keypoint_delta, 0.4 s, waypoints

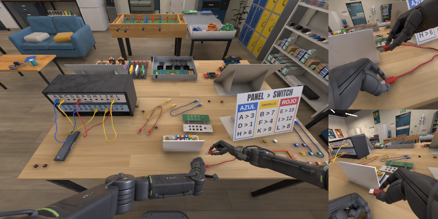R 250 656 290, -74 67 -11, -14 0 99, 3, tips 13 28 105, 14 49 106, 6 37 53, -8 36 47, -18 35 43. L 214 729 238, 52 85 7, 14 0 -99, 2, tips 13 -28 104, 15 -50 105, 5 -37 56, -8 -34 50, -18 -33 45. Base. Head 0 48. Camera 741, 0 75 67, 100 0 0

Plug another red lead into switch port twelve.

R502476503500500505501500496t502516495i502484494m500500500r500499501l500500500 L499490500500501504501501495t502486495i501514494m500499497r500499497l500499498 B500500500
